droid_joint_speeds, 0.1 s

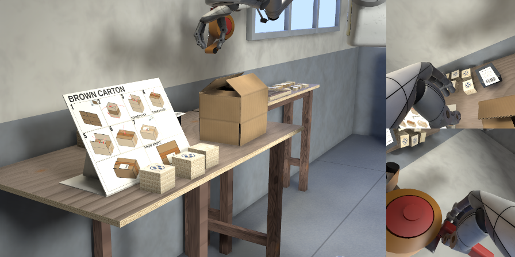R joints 95 88 -122 124 -33 -51 49, 666 -356 503, 87 -49 -9, 49 87 0, 16, tips 16 33 134, 26 65 135, 6 65 135, -11 63 132. L joints 80 32 -77 118 47 -99 107, 598 -32 369, 2 0 -100, -99 -14 -2, 39, tips 14 -23 134, 24 -78 136, 7 -79 135, -11 -79 131. Torso joints 842. Base. Camera 101 1668 485, 31 -92 -24, -95 -32 0

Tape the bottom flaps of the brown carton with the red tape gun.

[0.00, -0.01, 0.00, -0.01, 0.00, 0.01, 0.01, 0.99, 0.000, 0.000, 0.000, 0.000, 0.000, 0.000, 0.000, 0.000, 0.000, 0.000, 0.009, 0.008, 0.00, 0.00, 0.00, -0.01, 0.00, 0.01, -0.01, 0.62, 0.000, 0.000, 0.000, 0.000, 0.000, 0.000, 0.000, 0.000, 0.000, 0.000, 0.000, 0.000, 0.000, -0.051, -0.017, -0.14]
